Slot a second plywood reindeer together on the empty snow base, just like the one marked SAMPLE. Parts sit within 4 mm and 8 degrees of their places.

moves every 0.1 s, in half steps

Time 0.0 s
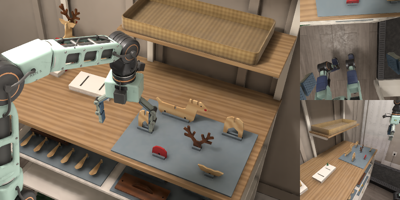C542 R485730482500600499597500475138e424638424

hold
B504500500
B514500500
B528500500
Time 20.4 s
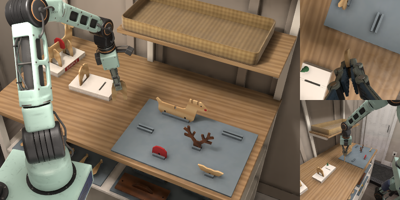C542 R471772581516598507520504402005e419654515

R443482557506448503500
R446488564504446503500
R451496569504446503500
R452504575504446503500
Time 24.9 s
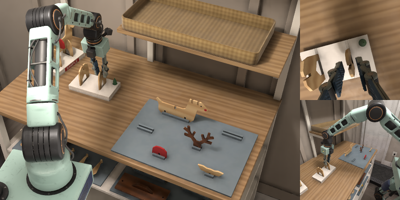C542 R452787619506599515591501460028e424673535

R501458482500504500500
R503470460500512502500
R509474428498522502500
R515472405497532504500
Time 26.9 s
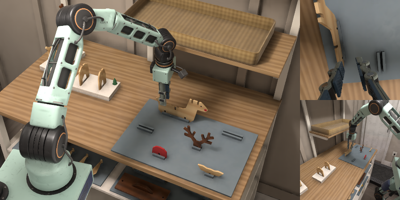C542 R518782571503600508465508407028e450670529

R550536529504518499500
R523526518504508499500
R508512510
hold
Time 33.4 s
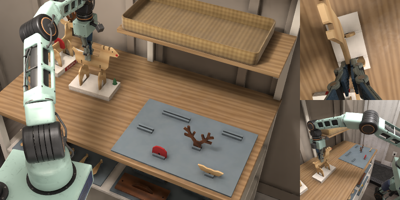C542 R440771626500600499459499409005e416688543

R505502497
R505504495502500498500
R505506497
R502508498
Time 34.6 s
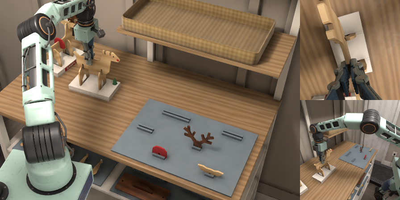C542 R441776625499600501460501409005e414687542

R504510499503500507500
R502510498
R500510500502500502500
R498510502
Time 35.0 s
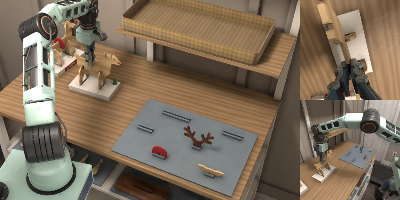C542 R441778625496600503459501409005e416686542

R498506502
R494506501498500498500
R494508501497500495500
R494512501497500495500
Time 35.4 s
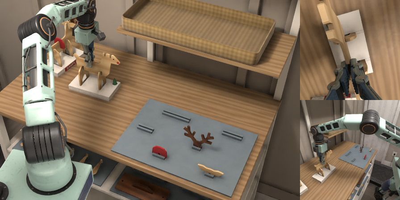C542 R440779625499600501460501409005e415687542

R496514501498500498500
R498518502
R498518502500500500500
R500518500
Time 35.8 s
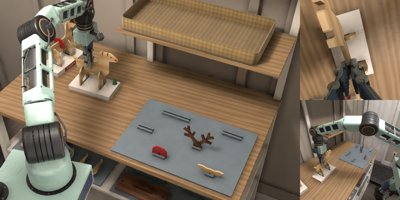C542 R440780625501600501460501408005e414689543

R502500500
R500500500
hold
hold
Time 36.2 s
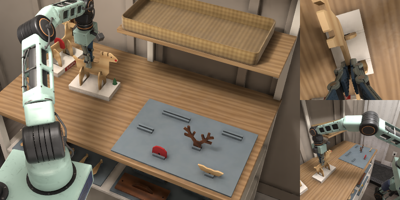C542 R440780625501600501460501408005e414689543

hold
hold
R500490498
R500478498
R500470498
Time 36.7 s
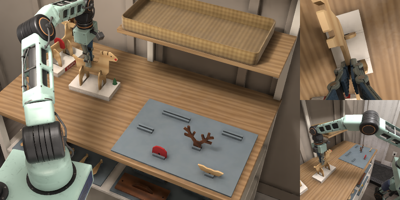C542 R440779625500600501460501409005e414687542

R500472500
R500474500
R502474500500500502500
R504480499504500511500
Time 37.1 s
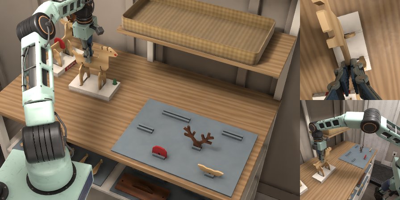C542 R440772625500600501460501409005e415685541

R507490497507500519500
R507496497505500515500
hold
hold
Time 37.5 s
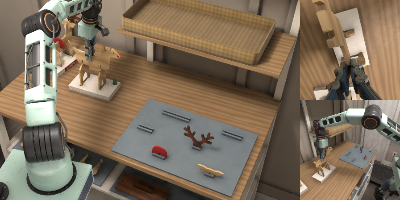C542 R441771624490599505460500409005e419682540

R500500500
hold
hold
R498502500
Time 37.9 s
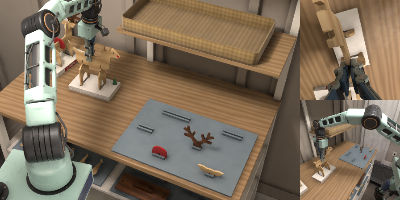C542 R441771625490599505460501409005e419682540

R496504501
R491506503500500498500
R493506503
R498506502
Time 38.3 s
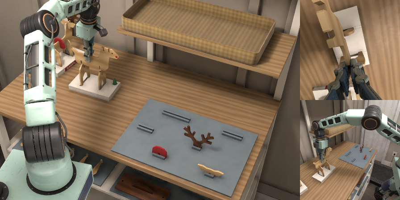C542 R439772625491600505460501409005e418682540

R500508500
R500508500
R500508500
R500508500
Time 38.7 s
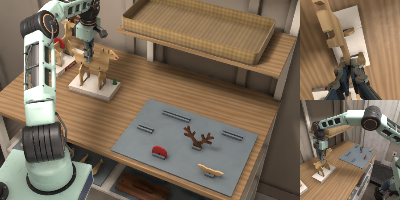C542 R439774625491599505460501409005e418683541

R500508500
R500510502
R500510500498500498500
R500510500499500496500
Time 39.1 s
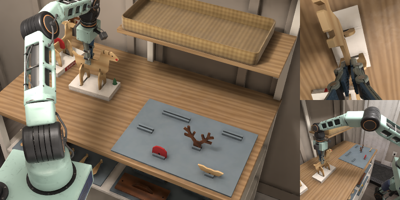C542 R440776625492600505460501409005e417684541

R498512502497500493500
R498516502497500493500
R498522500497500493500
R502500500498500498500
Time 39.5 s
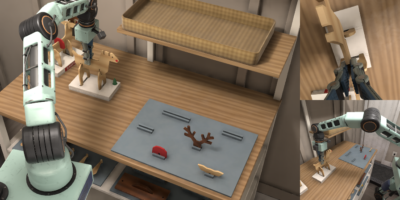C542 R439776625495600504460502408006e416685541

hold
hold
hold
hold
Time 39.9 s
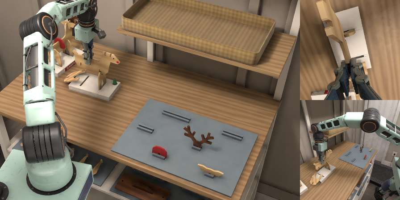C542 R439776625495600503460501408005e416685542

hold
R498490498498500498500
R498480498
R498476500
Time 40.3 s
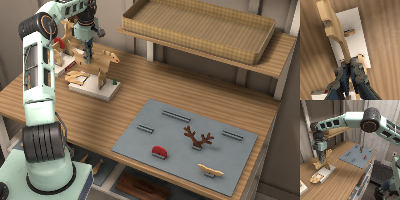C542 R439774625496600503460501408005e416685541

R500478500
R507486495496500489500
R512494492493502481500
R505500493495502483500
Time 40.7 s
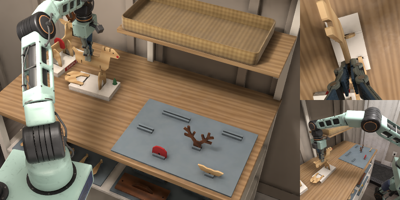C542 R440771625501600501460501408005e414685541

hold
hold
R502500500
hold
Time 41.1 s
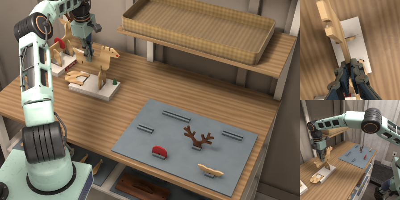C542 R440771624506600499459502409005e412685541

R497502504
R495504505500498502500
R493506507
R491504506502500502500
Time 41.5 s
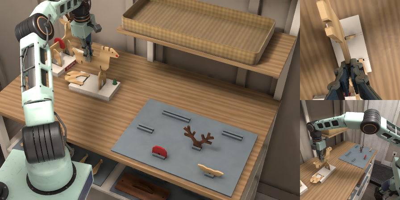C542 R440772625505600499460501408005e413687542

R491504506502500502500
R495506503
R500508502
R500508500
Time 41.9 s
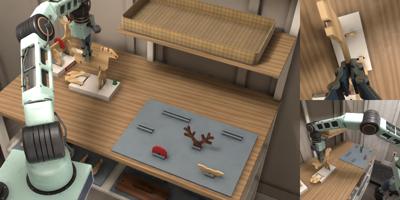C542 R439773626504600500460501408005e413687542

R500508500
R498508500
R498508500
R500510500
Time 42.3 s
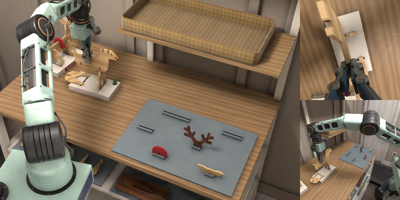C542 R438775626504600500460502408005e413688542

R500510500
R500510500498500498500
R498510502497500495500
R496510501497500493500
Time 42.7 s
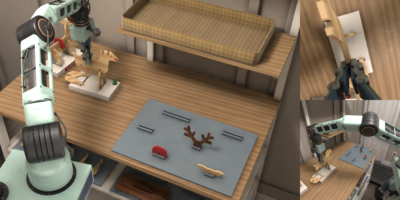C542 R438777626506600499460501408005e413690543

R498510502499500494500
R500510500
R502510498
R505506497
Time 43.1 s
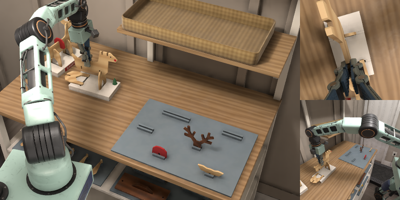C542 R438779626509600498460502408005e411691544

R509502497
R511500496
R509502497502500502500
R504504499501500506500
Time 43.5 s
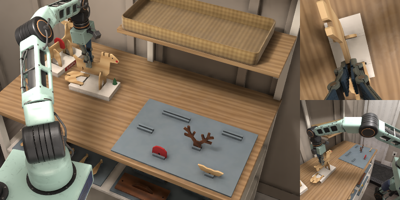C542 R440780625508600498460502408005e412690543

R500508500501500506500
R498510502501500504500
R496510501
R498510500
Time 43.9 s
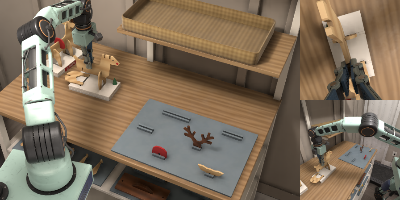C542 R440782625504600499460501408005e413690544

R500510500
R500508500
R500508500
R500508500
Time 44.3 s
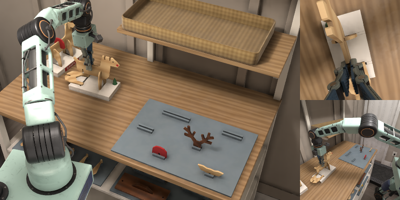C542 R440784625504600499460501408005e413691544

hold
R500502500
hold
hold
R500502500500500500522
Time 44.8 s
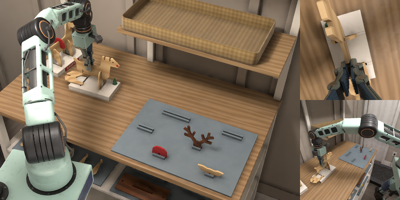C542 R440784625505600499460501408005e413691544

hold
hold
hold
hold
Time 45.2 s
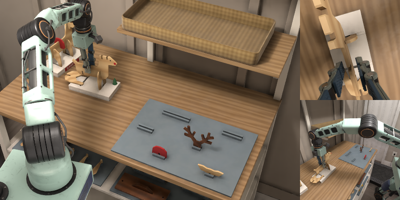C542 R440785625505600499460501408028e413692544

hold
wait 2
R495502503496500497500
R491506506493500495472
R491506506495502495500
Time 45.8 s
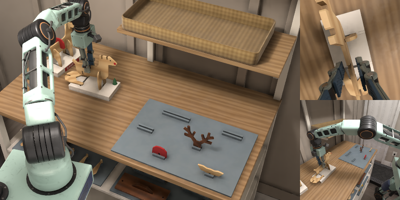C542 R438785626507600497460500408025e413695545

R498502502
hold
hold
hold
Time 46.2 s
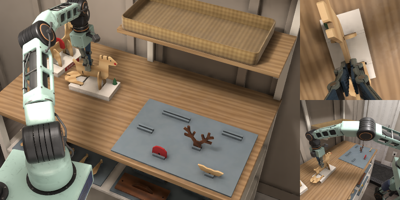C542 R438785626507600496459499409005e413695546

hold
hold
R502496498503498505500
R505494497505498509500
R507492495506500511500
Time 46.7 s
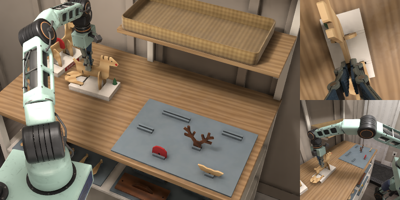C542 R439784626503600499460500408005e414693545

R505494497504500511500
R502492498503500507500
R502492500
R500490500
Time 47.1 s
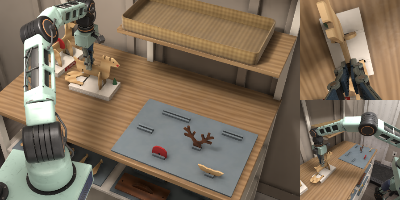C542 R439783625499600500460500408005e416690544

R500488500
hold
hold
hold
R500494500
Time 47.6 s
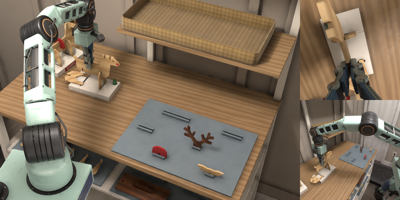C542 R439782625499600500460500408005e416689543

R500488500
R500486500
R500486500
R500486500
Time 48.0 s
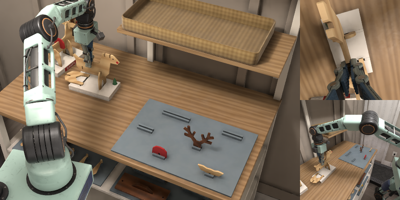C542 R439779625499600500460500408005e416688543

R500484500
R500484498
R500482498
R500480500
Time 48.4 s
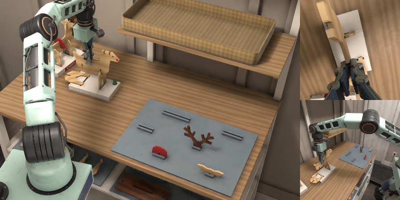C542 R439776625499600500460500408005e416687542

R500478500
R500480500
R500482500
R500488500
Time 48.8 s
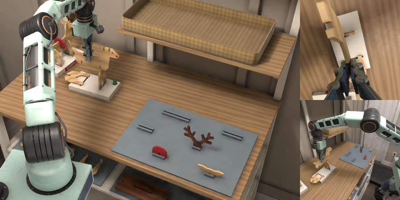C542 R439771625499600500460500408005e416685542

hold
hold
hold
R504490490
